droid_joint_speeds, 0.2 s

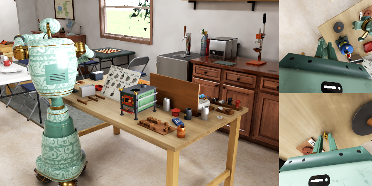R joints 71 37 -93 74 98 -81 65, 513 -263 25, -1 -1 -100, 4 100 -1, 19. L joints 107 2 -96 67 -112 109 7, 514 -21 318, 1 0 -100, -38 -93 0, 14. Torso joints 380. Base. Camera -2470 353 872, 86 -40 -31, -42 -91 0

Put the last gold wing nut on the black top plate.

[0.00, 0.00, 0.00, 0.01, 0.01, -0.01, 0.01, 1.00, 0.00, 0.00, 0.00, 0.00, 0.00, 0.00, 0.00, 0.87, 0.000, 0.000, 0.000, 0.00]
